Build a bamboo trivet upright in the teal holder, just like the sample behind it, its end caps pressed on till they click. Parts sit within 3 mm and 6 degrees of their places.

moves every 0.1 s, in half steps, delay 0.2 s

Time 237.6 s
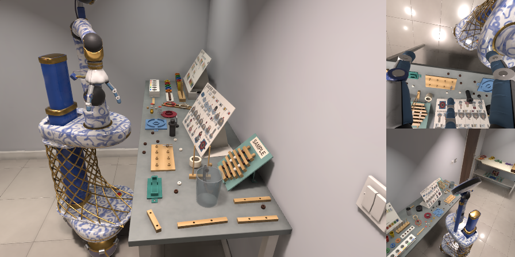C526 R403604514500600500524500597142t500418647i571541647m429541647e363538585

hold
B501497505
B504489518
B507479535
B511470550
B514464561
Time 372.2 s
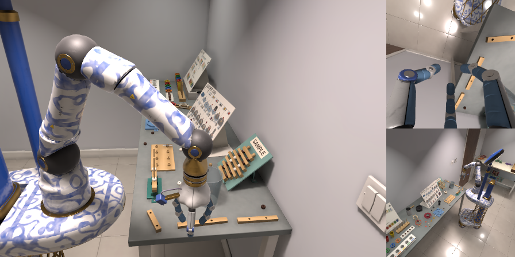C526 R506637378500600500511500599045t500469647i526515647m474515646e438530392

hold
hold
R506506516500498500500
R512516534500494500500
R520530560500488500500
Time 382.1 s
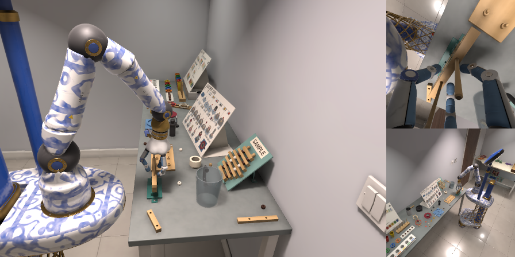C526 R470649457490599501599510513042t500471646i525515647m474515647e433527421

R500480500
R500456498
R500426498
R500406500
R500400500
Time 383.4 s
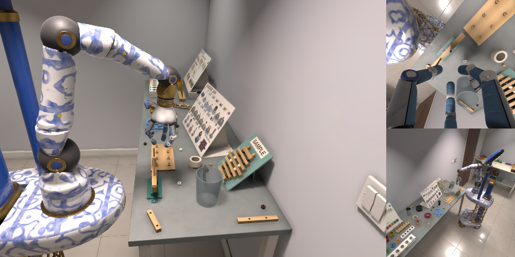C526 R477618460492600501588507547032t500475645i520511645m479512645e421523416

R530520514504424494500t500501500i499499500m501499500
R530528514504424496500t500504499i495497498m505497498
R530534514504424496500t500500501i502501501m499501501
R530544512502424496500
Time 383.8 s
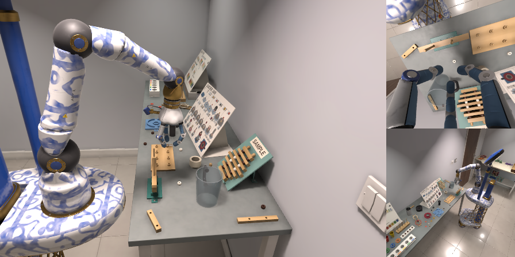C526 R483622462495600501556503583032t500475646i520512646m479512646e426524418

R530556512502424494500
R530574512502424494500
R528590512502426496500m499500500
R526604510500438496500
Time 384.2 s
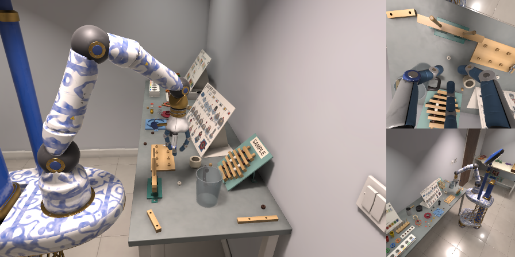C526 R490632465497600500504500600034t500475647i522512647m479513647e435527420

R524610506500454496500
R516590504500474496500
R508560500502490498500
R502530500
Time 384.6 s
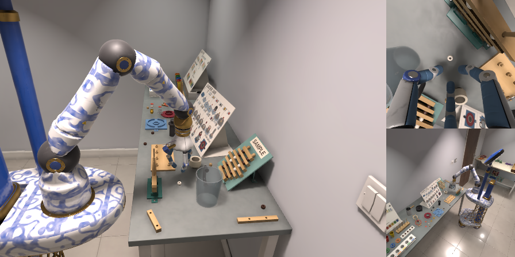C526 R495654467499600500464500593034t500475647i522513647m478513646e450535423

hold
hold
hold
R494516494500494500500t500502499i498499499m501499499
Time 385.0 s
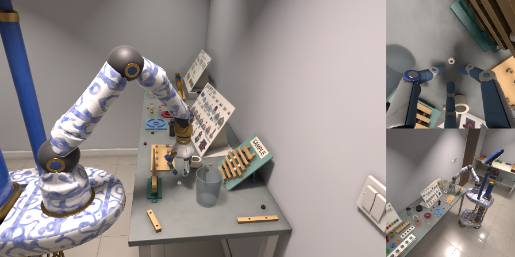C526 R496660467500600500462500592034t500475647i522513647m478513646e455539425

R488534488500488500500t500505498i494496498m506497498
R488544488500488500500t500501500i498499500m501500500
R490544490500490500500t500503499i496498498m504498499
R494538496t500500501i501501501m499500501
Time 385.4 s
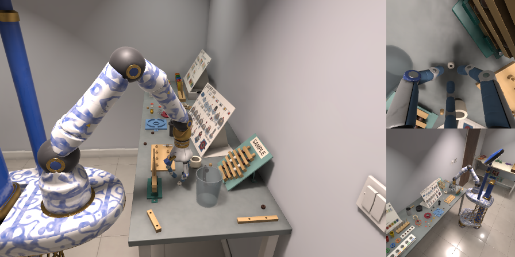C526 R494664466500600500457500590028t500477646i519511646m481511645e456540425

R498528498t500502500i498499500m502499500
R500516500t500499501i502501501m499501501
hold
Rt500501501i499499501m501499501
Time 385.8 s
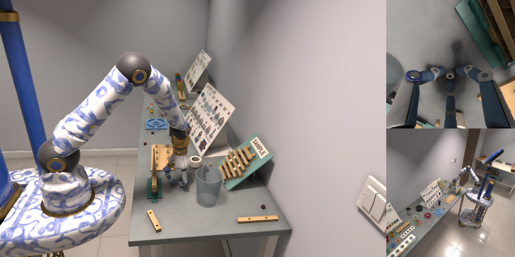C526 R493671465500600500454500589026t500479646i518510646m482511646e460543427

Rt500504501i497498501m503498501
hold
Rt500505500i496498500m504497500
Rt500506500i496498500m504497500
Ri496498500m504497500
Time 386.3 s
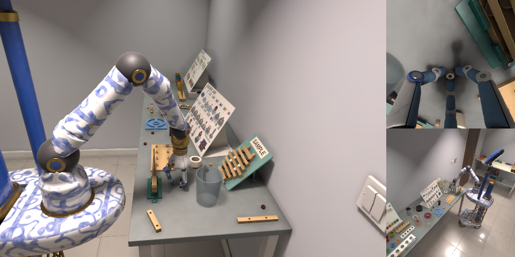C526 R493671465500600500454500589022t500481647i516509647m484510647e460543427

Rt500505500i496498500m504498500
Rt500502499i498499499m502499499
Rt500505497i494496496m506496496
Rt500508495i490494494m510494494
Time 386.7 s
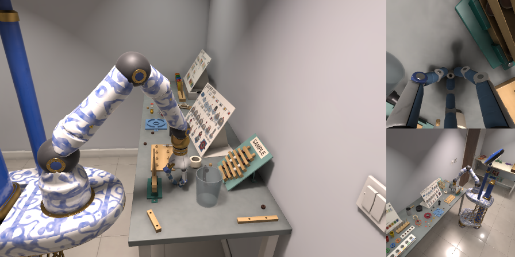C526 R493671465500600500454500589014t500485647i513508647m487508647e460543427

Rt500509496i490494494m511494494
R498504500
hold
Rm509494495
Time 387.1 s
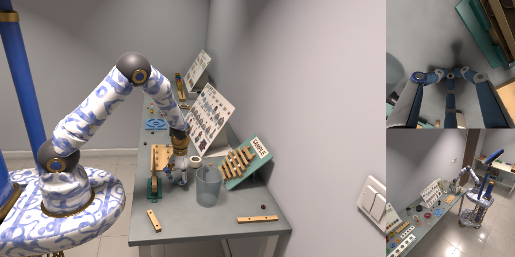C526 R493671465500600500454500589012t500486646i512507646m488507646e460543427

hold
R498502500
R498486500
R498466500
R498438494
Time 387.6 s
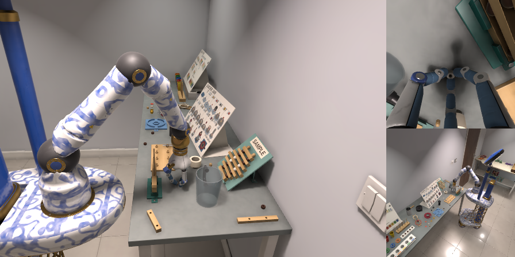C526 R493671465500600500454500589012t500486646i512508646m488507646e459543427

R494418486500502500500
R488406476500512500500
R484402466500526500500i493493496m508493495
R476398460500544502500
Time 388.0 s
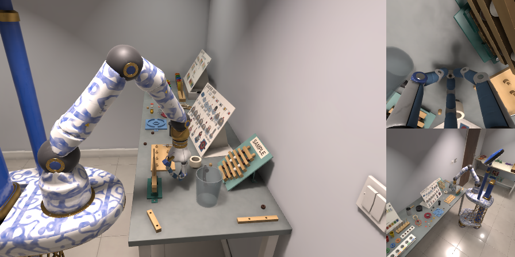C526 R492657463500600500455500589012t500485647i511508645m489508646e449534421

R468398458500558502500
R460408464500566502500t500509495i494493496m507492495
R454422468498570502500
R446438472498570502500
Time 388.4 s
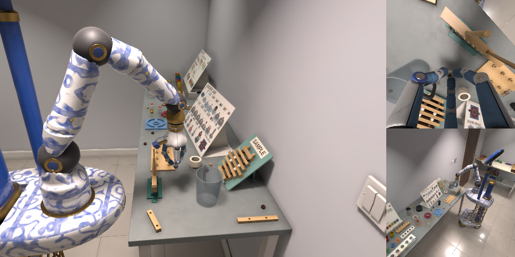C526 R487636455501600501487499599012t500485647i511508645m489508645e429525415

R440452478500562502500t500510495i495493497m506492496
R444470484500542502500
R456486490500522502500
R476496496500510502500
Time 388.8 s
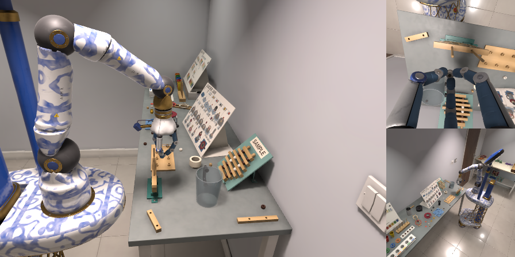C526 R477625450501600500529500596012t500484647i511507645m489507645e415522414

R492498498
hold
R500500500
hold
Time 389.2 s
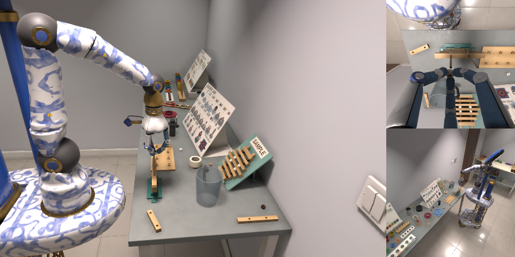C526 R471623449500600500539500592012t500485647i512507646m489506645e408521413

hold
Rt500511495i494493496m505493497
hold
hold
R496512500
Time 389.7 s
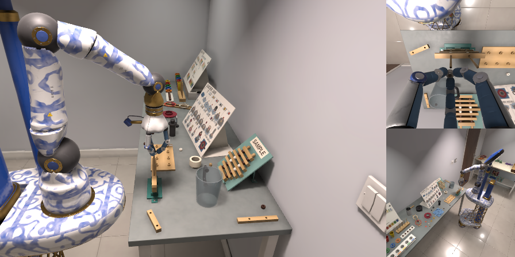C526 R471623449500600500539500592012t500485647i512507646m487505646e408521413

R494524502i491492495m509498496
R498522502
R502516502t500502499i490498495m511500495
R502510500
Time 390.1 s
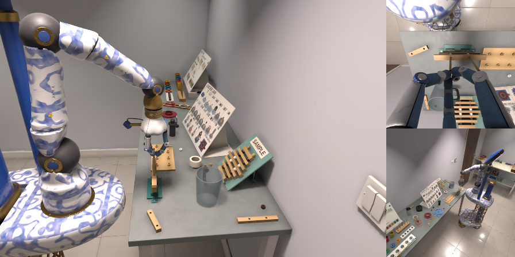C526 R470626449500600500539500592002t500493643i510502644m490502644e409521413

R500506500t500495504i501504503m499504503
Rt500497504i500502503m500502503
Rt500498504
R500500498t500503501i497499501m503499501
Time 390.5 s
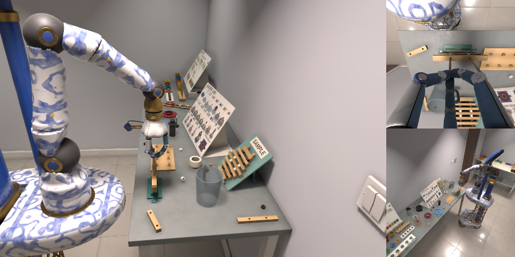C526 R470628449500600500539500592003t500492644i509504645m491504645e411521413

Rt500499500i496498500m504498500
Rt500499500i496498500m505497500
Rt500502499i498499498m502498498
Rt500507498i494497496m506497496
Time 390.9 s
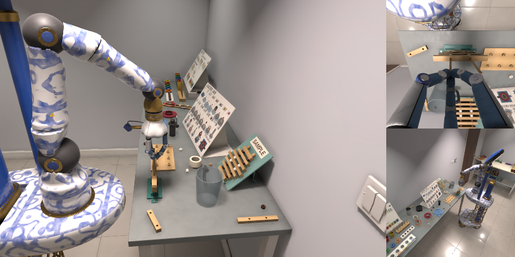C526 R470628449500600500539500592001t500490647i507504647m493504647e411521413

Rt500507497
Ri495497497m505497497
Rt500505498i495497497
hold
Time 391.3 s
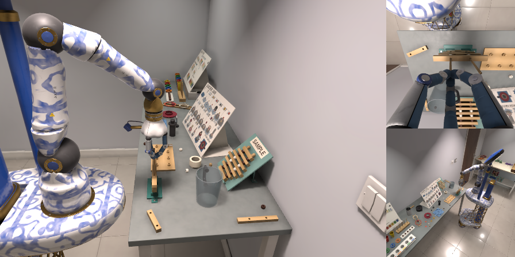C526 R470628449500600500539500592000t500494646i505503645m495503646e411521413

Rt500502499i498499499m503499499
Rt500499500i501501501m499500500
Rt500494500i505503501m495503500
Rt500491500i507504501m493504500
Rt500490501i507504501m493504501
Rt500495501
Rt500499500
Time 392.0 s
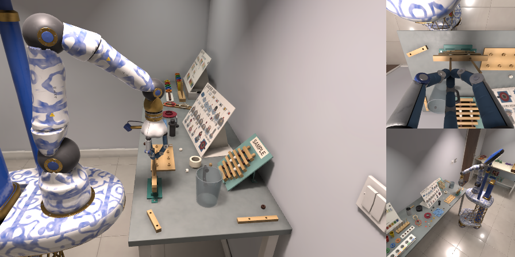C526 R470628449500600500539500592007t500487646i510505646m490505646e411521413

hold
R500490500t500496500i504503500m495503500
R500472500t500495500i505503500
R502454502m495503500
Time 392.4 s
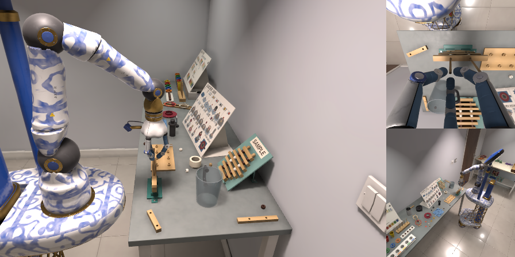C526 R470628449500600500539500592014t500484646i513507647m487507647e411521413

R508442508
R520444524500506500500t500497500i504502500m496502500
R536460546500518500500t500495500i505503500m496503500
R554492564500530500500
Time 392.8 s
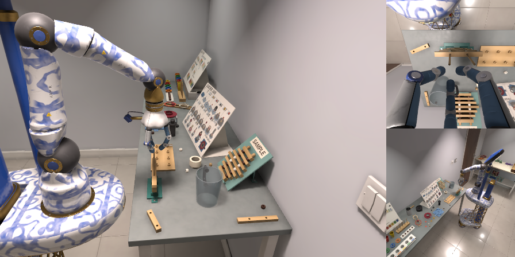C526 R471618450500600500539500592025t500479647i518510647m482510647e407521413

R566530576500542500500
R568564580500546500500
R564586578502542498500
R558598570502538498500
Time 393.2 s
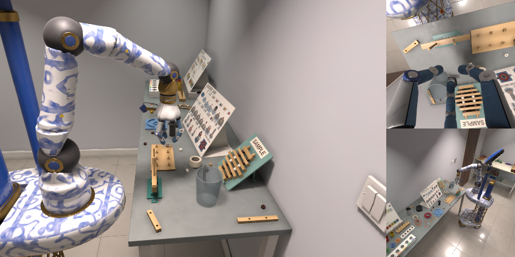C526 R483618464499600500560501580034t500475647i522513647m479513647e421523416

R552604562502536498500
R548608556502532498500
R544608550502528498500
R534596540502520498500
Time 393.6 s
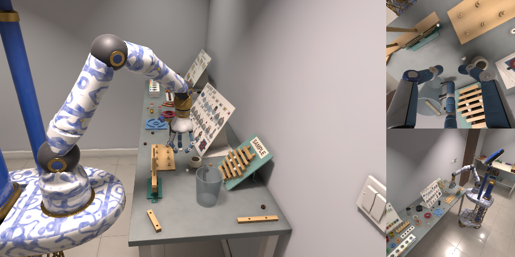C526 R495639478499600500579501561035t500475647i522513647m478513647e444533426

R524574526502510496500
R514546514502504496500
hold
hold
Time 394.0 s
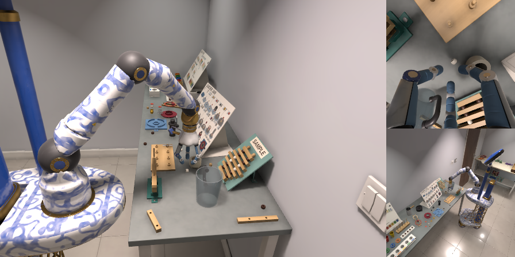C526 R501657485499600500586501551035t500475647i522513647m478513647e457544436

R500500500500500500500
hold
hold
R494514502500510500500t500502499i497498499m502498499
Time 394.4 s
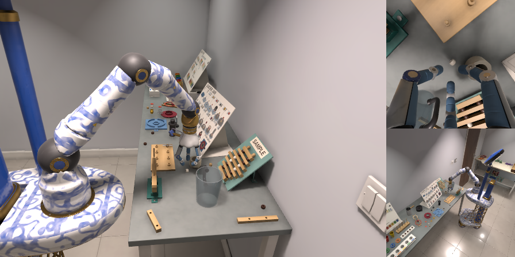C526 R502658486500600500586500550035t500475647i522513647m478513647e458546437

R488528504500520500500t500505498i493496497m506496497
R486538506500522500500t500502499i498499499m502499499
R490538504500518500500t500504499i495497498m505497498
R494536502t500498502i503501502m497502502
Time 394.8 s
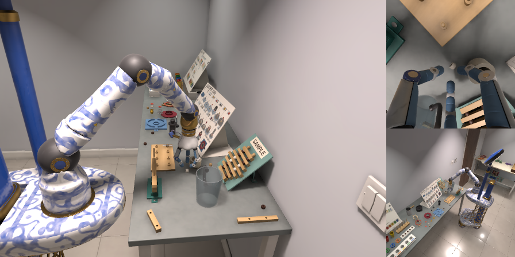C526 R500663486500600500591500541026t500478645i518511645m482510645e459547439

R498530500
R500526500t500497501
R500522500t500499500
R500512500
